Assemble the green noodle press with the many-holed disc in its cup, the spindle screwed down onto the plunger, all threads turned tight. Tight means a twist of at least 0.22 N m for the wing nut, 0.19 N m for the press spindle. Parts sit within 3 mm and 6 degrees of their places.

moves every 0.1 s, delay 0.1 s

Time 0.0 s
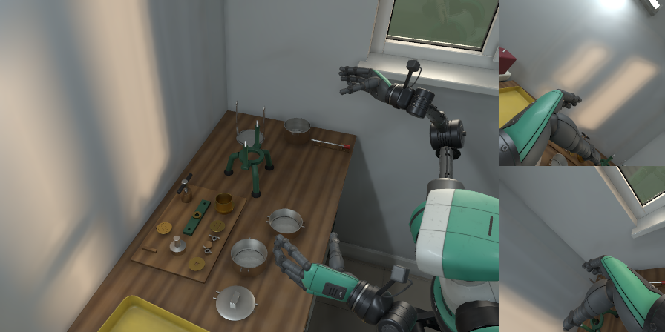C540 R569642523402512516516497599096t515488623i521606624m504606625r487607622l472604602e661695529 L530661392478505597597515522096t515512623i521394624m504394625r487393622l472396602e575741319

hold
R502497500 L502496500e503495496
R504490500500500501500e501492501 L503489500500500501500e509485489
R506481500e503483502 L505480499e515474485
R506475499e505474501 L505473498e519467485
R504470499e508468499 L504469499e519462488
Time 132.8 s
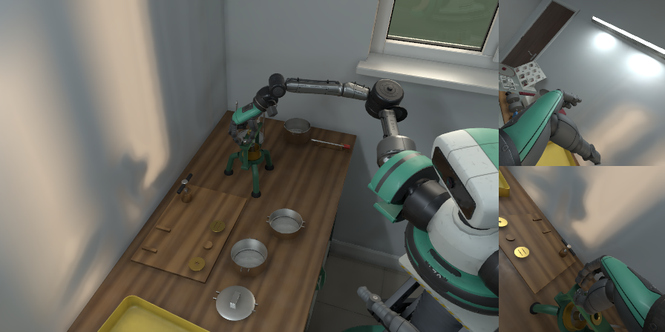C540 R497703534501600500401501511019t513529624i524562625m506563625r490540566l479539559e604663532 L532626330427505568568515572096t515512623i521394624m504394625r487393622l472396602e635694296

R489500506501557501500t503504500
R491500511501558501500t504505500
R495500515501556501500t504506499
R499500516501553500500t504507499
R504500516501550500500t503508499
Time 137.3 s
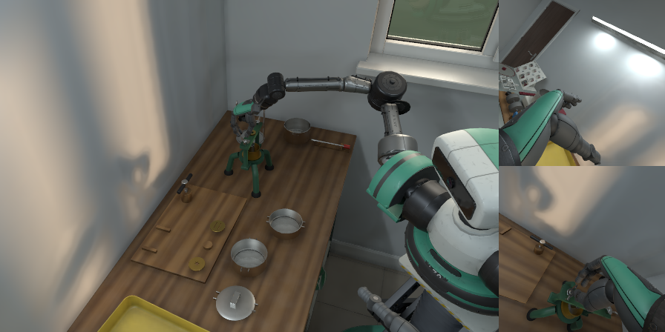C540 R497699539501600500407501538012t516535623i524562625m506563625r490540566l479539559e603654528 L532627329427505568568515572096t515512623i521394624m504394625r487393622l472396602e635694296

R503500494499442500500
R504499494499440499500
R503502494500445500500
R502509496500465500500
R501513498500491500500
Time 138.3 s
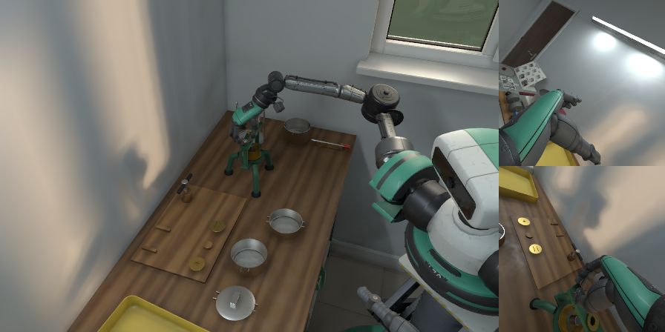C540 R498703535501600500401501487018t513529624i524562625m506563625r490540566l479539559e602668533 L532626330427505568568515572096t515512623i521394624m504394625r487393622l472396602e635694296

R489500500500553501500t503503500
R489500504500555501500t504504500
R490500509501556501500t504506499
R492500513501555501500t504506499
R496500515501552501500t504507498
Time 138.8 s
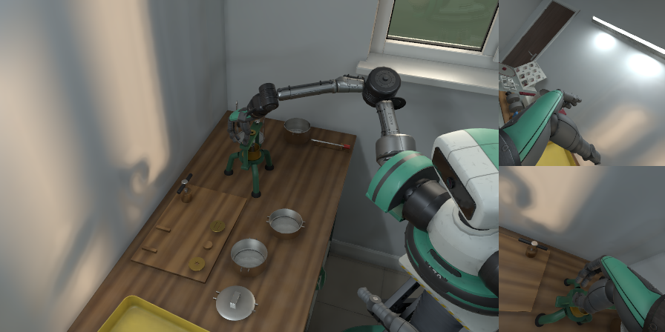C540 R493703536501600500430501572020t514528625i524562625m506563625r490540566l479539559e597649526 L532627329427505568568515572096t515512623i521394624m504394625r487393622l472396602e635694296

R502500515501549500500t503508498
R505500514501543500500
R505500510500527500500t501507499
hold
R502499502500502499500t499506499
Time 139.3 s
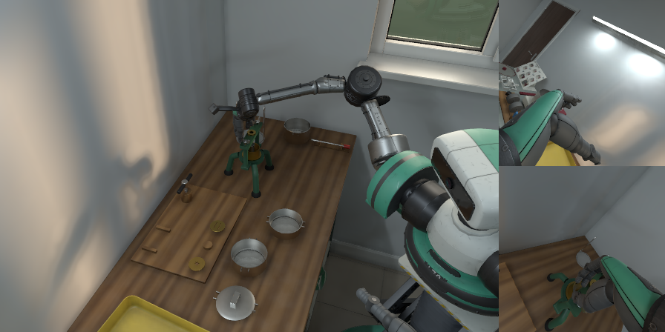C540 R494703541499600500489500599015t518532624i524562625m506563625r490540566l479539559e582646521 L531627329427505568568515572096t515512623i521394624m504394625r487393622l472396602e635694296

R501499501t498504499
hold
Rt497503499
R500499500500496500500t497502499
R499498500500489500500t497502499
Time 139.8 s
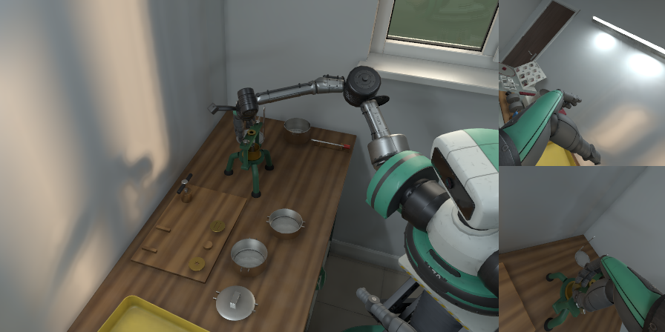C540 R494703542500600500489500599014t517533624i524562625m506563625r490540566l479539559e582646521 L531627329427505568568515572096t515512623i521394624m504394625r487393622l472396602e635694296

R499492499499482500500t497501499
R500484498499477500500
R501482498498472499500
R503488497496467499500t498499500
R503494497495464499500t500498501
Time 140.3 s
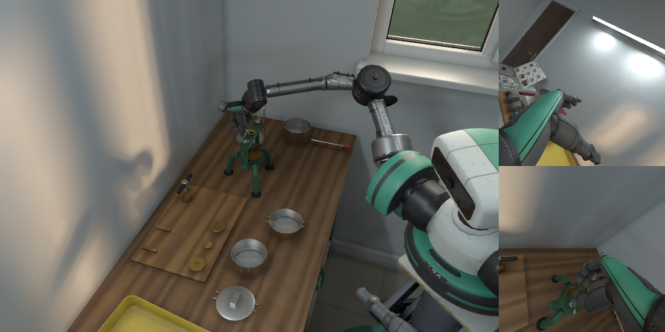C540 R494698541502600498454502589013t514534623i524562625m506563625r490540566l479539559e589646523 L532627329427505568568515572096t515512623i521394624m504394625r487393622l472396602e635694296

R503497497495463500500t501497501
R503497497495464500500
R503497497495464500500
R503498497494464501500
R503499497494463501500
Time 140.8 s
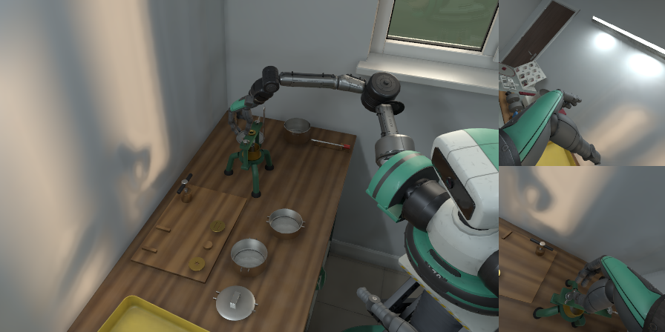C540 R495696539505600491411508545016t515531624i524562625m506563625r490540566l479539559e599655529 L532627329427505568568515572096t515512623i521394624m504394625r487393622l472396602e635694296

R503499497494463502500
R503499497494463502500
R504499497494464503500
R504499496494465503500
R504500496494470503500
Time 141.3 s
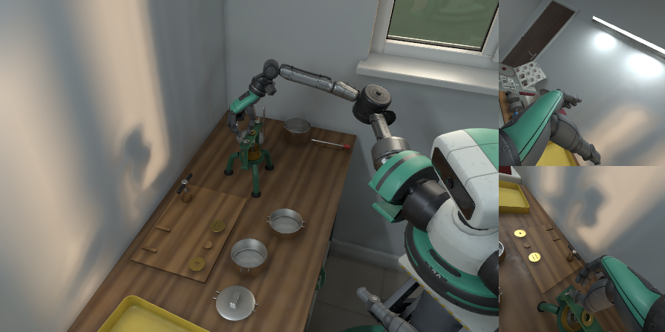C540 R497696537508599485402505483016t515531624i524562625m506563625r490540566l479539559e596668533 L531627329427505568568515572096t515512623i521394624m504394625r487393622l472396602e635694296

R503501497495476503500
R502501498497485502500
hold
hold
R501500500500500500500
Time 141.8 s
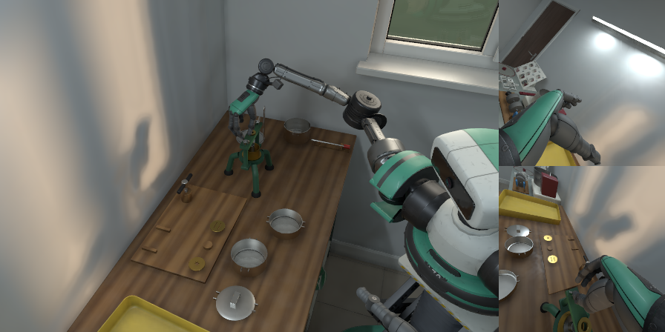C540 R498696536509598482411500455016t515531624i524562625m506563625r490540566l479539559e589673533 L531627329427505568568515572096t515512623i521394624m504394625r487393622l472396602e635694296

hold
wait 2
R501506500500504499500
R502513500500507499500
R502517500500506500500
R501516500
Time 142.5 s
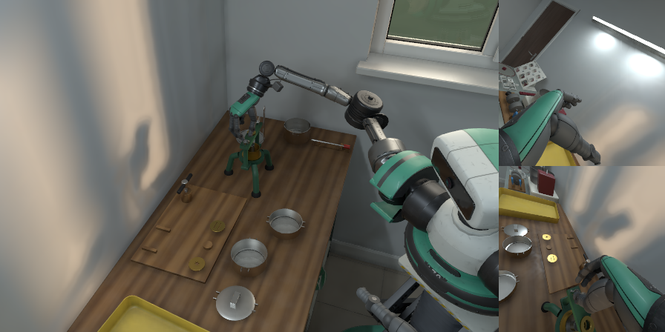C540 R499699536509598481409501459016t515531624i524562625m506563625r490540566l479539559e591674534 L531627329427505568568515572096t515512623i521394624m504394625r487393622l472396602e635694296

R500510500500501500500
R500504500
hold
hold
hold
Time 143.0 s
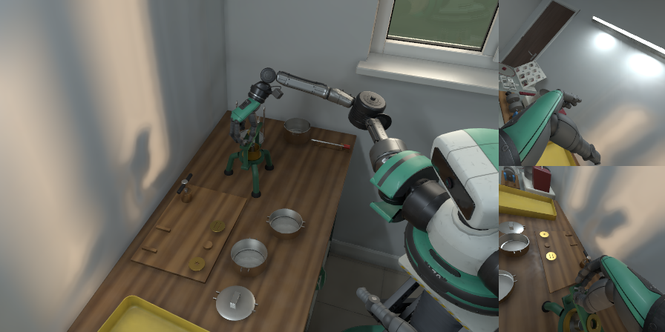C540 R499703535509598481408501462016t515531624i524562625m506563625r490540566l479539559e593674534 L531627329427505568568515572096t515512623i521394624m504394625r487393622l472396602e635694296

R500499500500510501500
R500499500500521501500
R501499500501531500500
R501499500501536500500
R500500500500538501500
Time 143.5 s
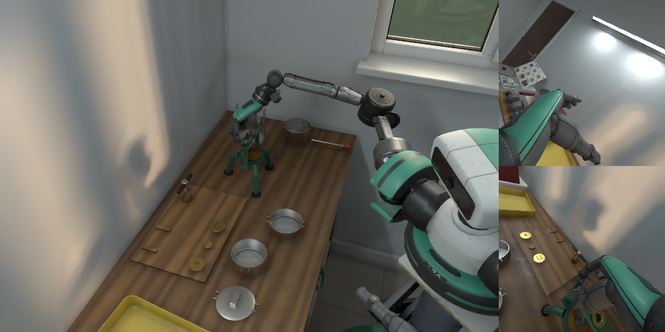C540 R499703536502598480400501491016t515531624i524562625m506563625r490540566l479539559e600672534 L532627329427505568568515572096t515512623i521394624m504394625r487393622l472396602e635694296

R500500500500538501500m500499500
R500500499500539501500t501501500
R500500499500539500500e506465486
R500500499500539500500e499480492
R500500500499539500500t502501500m499498499e492497500
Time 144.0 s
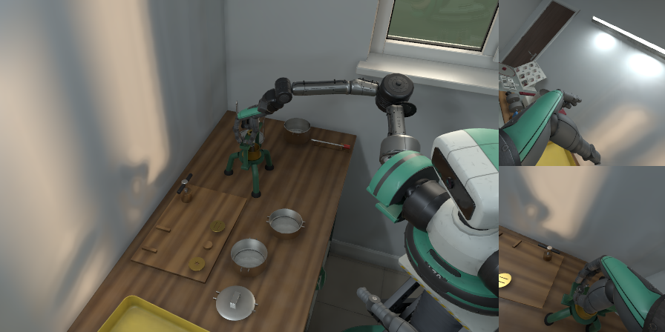C540 R498703536489598483416500554017t514531624i524562625m507564626r490540566l479539559e609656529 L532627329427505568568515572096t515512623i521394624m504394625r487393622l472396602e635694296

R500499500500539501500m499497499e486502503
R500499500500539501500
R500500500500540501500t503502500m500496498
R500500500500539500500m500495498
R500500500500535500500t504503500
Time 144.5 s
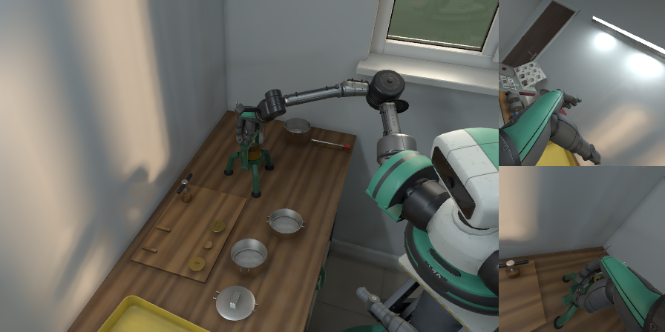C540 R498703536480598494468500595019t513530625i524562625m507565626r490540566l479539559e602653528 L531627329427505568568515572096t515512623i521394624m504394625r487393622l472396602e635694296

R501500500500529500500m499493497
R501500500500518500500t507504499
Rm498492497
R502500500t509505499m498491497
Rt509506499
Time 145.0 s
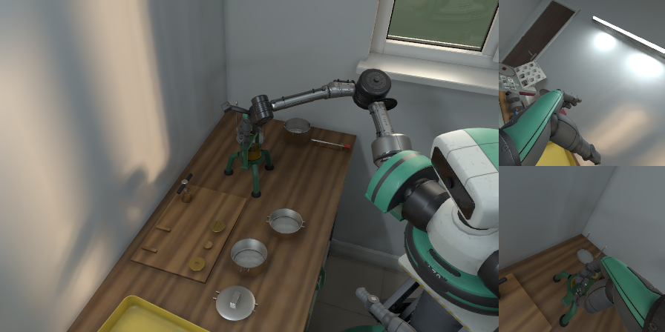C540 R497703536479598501500499600020t511529624i524562625m508566626r490540566l479539559e591651527 L531627329427505568568515572096t515512623i521394624m504394625r487393622l472396602e635694296

Rt510506499m498490496
Rt510507499
Rt511507499m497489495
hold
Rt511508498m498488495
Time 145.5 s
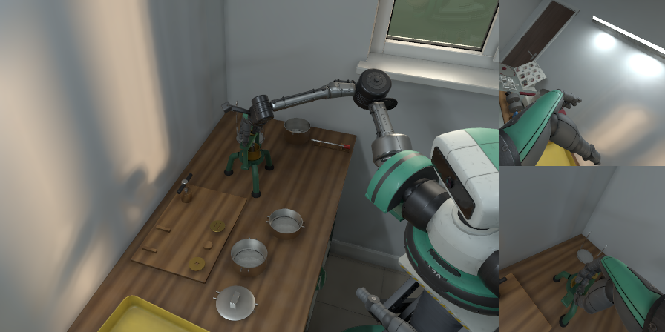C540 R497703536479598501500499600019t513529625i524562625m506565626r490540566l479539559e591651527 L531627329427505568568515572096t515512623i521394624m504394625r487393622l472396602e635694296

hold
R501499500500500500500t511508498m499488495
Rt512509498m499487494
hold
Rm499487494
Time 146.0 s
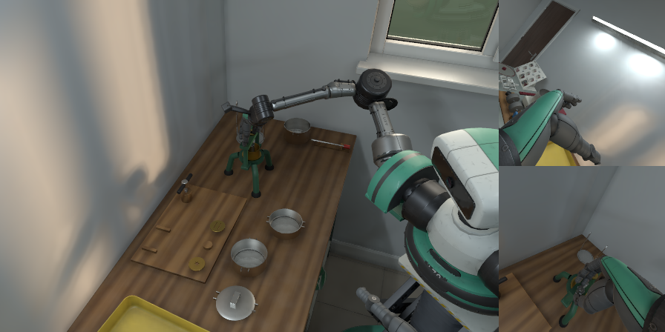C540 R497703536479598501499499600019t513529624i524562625m506564626r490540566l479539559e591651527 L531627329427505568568515572096t515512623i521394624m504394625r487393622l472396602e635694296

R500499500500500500500t512510498
Rm499486494
Rt513511498
hold
R501499499500500500500t511509497i500503500m498490494
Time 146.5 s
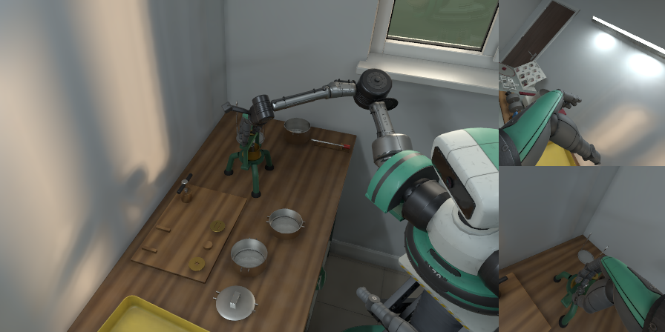C540 R497703536479598501498499600019t516529625i524562625m506563626r490540566l479539559e592651527 L531627329427505568568515572096t515512623i521394624m504394625r487393622l472396602e635694296

R502499499499496500500t510503497i500509500m498496495
R503499499499489500500t502497498i500512500m499501496
R504498499499478500500t500491500m499504498
R503495499500471500500t498490500i500504500m499505499
R498485499501471499500t491492501m500506501
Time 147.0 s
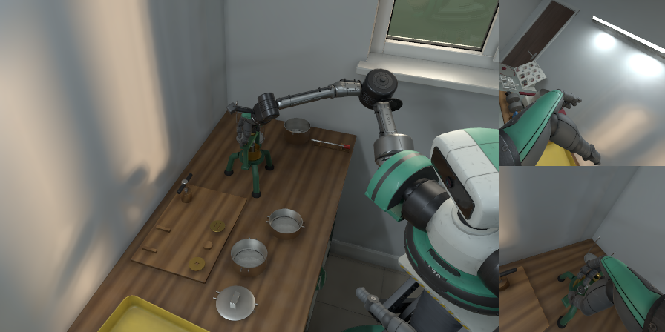C540 R497703536479598496483500599027t526528623i524573625m505565622r490540566l479539559e596651527 L531627329427505568568515572096t515512623i521394624m504394625r487393622l472396602e635694296

R490477497502475499500t490495501m501506502
R468483490505477500500t492497501m502505503
R448498483508477500500
R436514478511475500500m501502501
R435524479511475500500
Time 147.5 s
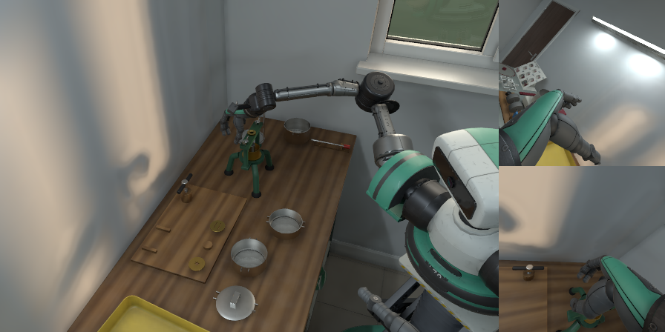C540 R484697531484599495438493578040t516519624i524574625m506574625r490540566l479539559e594655529 L532627329427505568568515572096t515512623i521394624m504394625r487393622l472396602e635694296

R438531480508474498500
R441535481505475494500
R445541483503477491500
R451546485501480490500
R466545490500486492500
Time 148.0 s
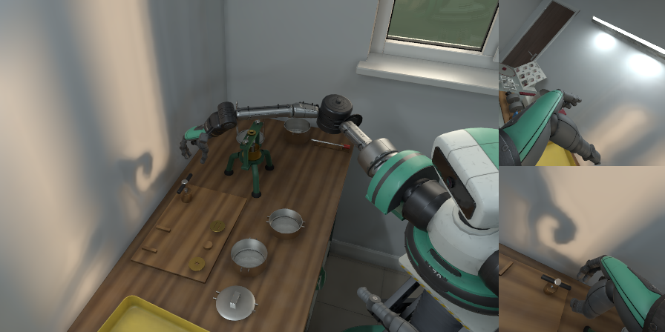C540 R454713523494600500411495545040t515519624i524574625m506574625r490540566l479539559e566672526 L532627329427505568568515572096t515512623i521394624m504394625r487393622l472396602e635694296

R482538494500491495500
R494521498
R499507499
hold
hold
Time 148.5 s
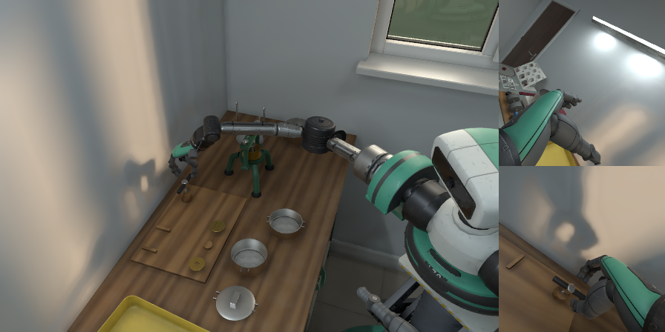C540 R448725521500600500406500534040t515519624i524574625m506574625r490540566l479539559e554687519 L532627329427505568568515572096t515512623i521394624m504394625r487393622l472396602e635694296

hold
hold
hold
R498510499500501500500
R497521498
R497528498500501500500
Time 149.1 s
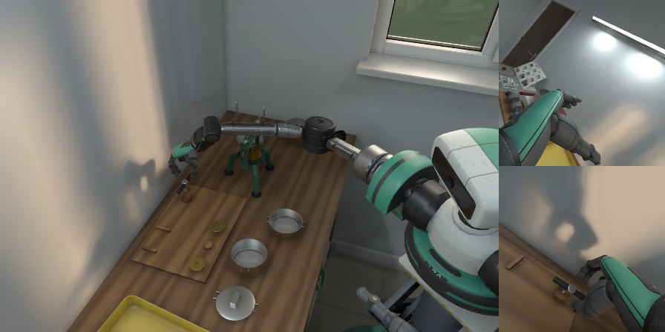C540 R447727520500600500406500535040t515519624i524574625m506574625r490540566l479539559e554687519 L532627329427505568568515572096t515512623i521394624m504394625r487393622l472396602e635694296

R498525500
R500516500
hold
hold
hold
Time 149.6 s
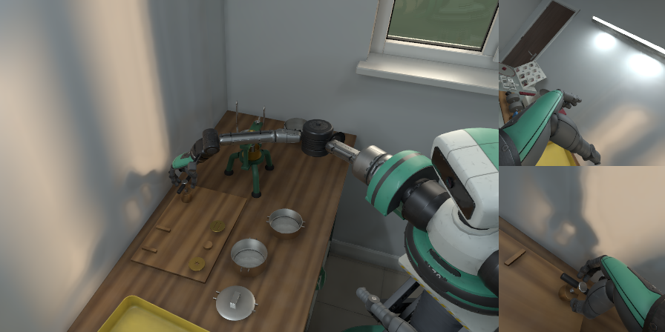C540 R446737520500600500407500536040t515519624i524574625m506574625r490540566l479539559e554689519 L531627329427505568568515572096t515512623i521394624m504394625r487393622l472396602e635694296

R500500500
Rt500506500i500495500m500495500
Rt500511500i500489500m500489500
Rt500512500i500488500m500488500
Rt500511500i500489500m500489500
Rt500502499i500498499m500499499
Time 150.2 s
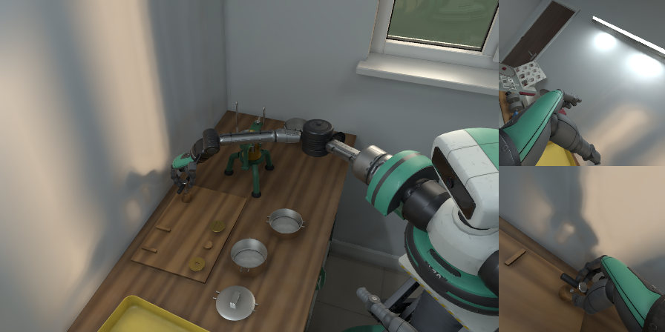C540 R446737520500600500407500536019t515530624i524563625m506563625r490540566l479539559e554689519 L531627329427505568568515572096t515512623i521394624m504394625r487393622l472396602e635694296

Rt500506498i499498499m500498498r500501498l500500498
Rt501511496i499497498m500495497r500500497
Rt501512497i499495499l501500497
Ri499494499m500493498r500500497
Rr500500497l501501497
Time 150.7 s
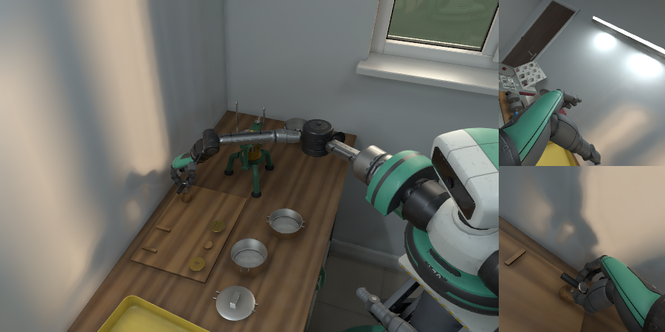C540 R446737520500600500407500536015t516533623i524561625m506563625r491540563l479539557e554689519 L531627329427505568568515572096t515512623i521394624m504394625r487393622l472396602e635694296

Rt500511497i499494498m500492498
Rr500500497l500500498
Rm499493497l500500498
R500497500r499501497l500500498
R500486500
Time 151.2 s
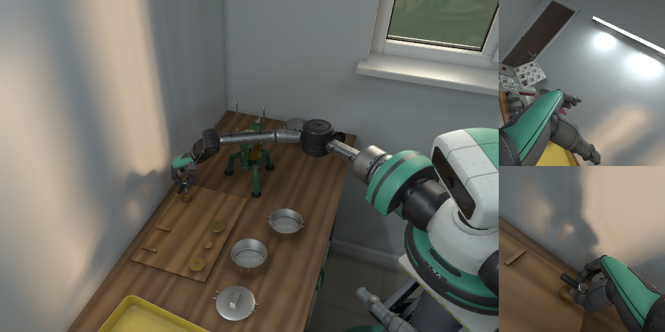C540 R446737520500600500407500536014t515532624i524560625m506562625r491540559l479540554e554689519 L531627329427505568568515572096t515512623i521394624m504394625r487393622l472396602e635694296

R500471500
R503451501500500501500t501512496r500501499l500501499
R507438503501499503500
R518433510503498507500
R530436515506497511500r500501499l500501499e547444526
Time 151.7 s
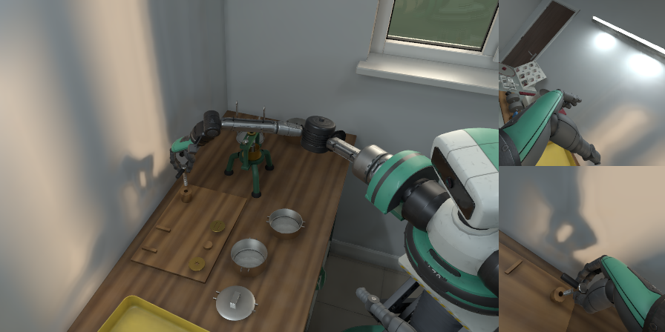C540 R448717521497600501406497535014t516532624i524560625m506562625r490541557l478541552e555686519 L531627329427505568568515572096t515512623i521394624m504394625r487393622l472396602e635694296

R542443520508498514500e565435526
R551451524507498514500
R555459527505499508500
R555464529502499500500
R554468531497500492500
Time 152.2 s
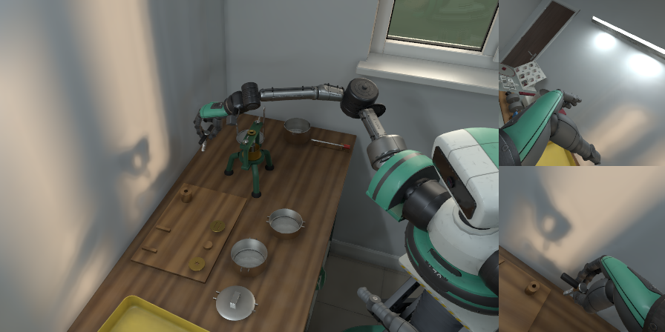C540 R470692532478597512408476531014t516532624i524560625m506562625r490542556l478542551e584660529 L532627329427505568568515572096t515512623i521394624m504394625r487393622l472396602e635694296

R555471533494501487500
R556475534492503486500
R556480532492505487500
R546491526494505491500
R533501518497504495500t499512497r499501500
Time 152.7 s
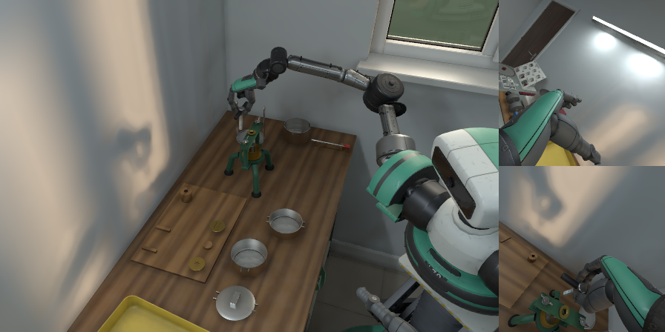C540 R498680547497600502407497536014t516532624i524560625m506562625r490542556l478542551e601656530 L531627329427505568568515572096t515512623i521394624m504394625r487393622l472396602e635694296

R517505509
hold
hold
R500499500
hold
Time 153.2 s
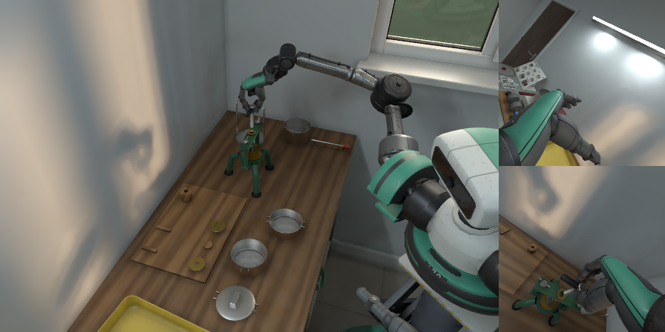C540 R504681550500600501408500539014t515532624i524560625m506562625r489543556l478542551e607657529 L531627329427505568568515572096t515512623i521394624m504394625r487393622l472396602e635694296

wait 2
R500500500499500499500
R499503500
R499504500500500499500
R499505499501500499500
R499505499
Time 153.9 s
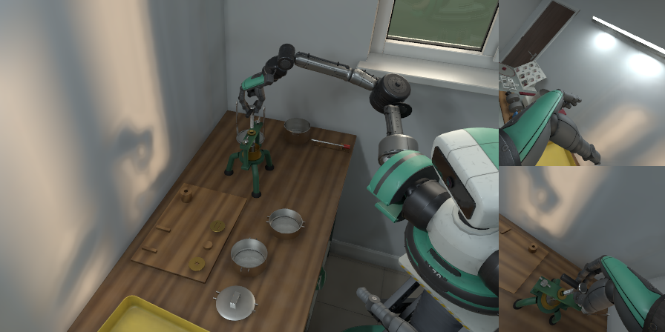C540 R504682550501600500408501539014t515532624i524560625m506562625r489543556l478542551e606657529 L531627329427505568568515572096t515512623i521394624m504394625r487393622l472396602e635694296

R499506499500500499500
R499505499500500499500
R499505500500500499500t501512496i499496499
R499505500
R500505500
